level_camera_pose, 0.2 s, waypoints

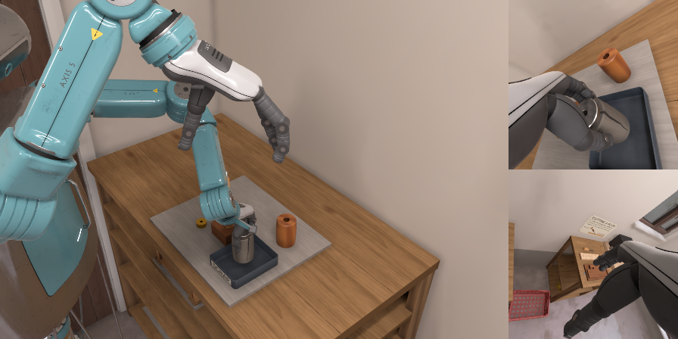R -30 331 516, 0 100 0, 99 0 -12, 96, tips 15 -12 123, 21 106 124, 4 106 125. L -36 897 944, 0 100 0, -35 0 -94, 50, tips 15 -12 124, 24 -77 125, 7 -77 125. Base. Camera 1005, 0 58 81, 100 1 0
R492583379500600500599500488096t500500500i500500500m500500500 L491724486500600500465500406050t500500500i500500500m500500500 B500500500

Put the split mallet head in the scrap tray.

L491729486500600500465500406035t501479496i499510498m500511497
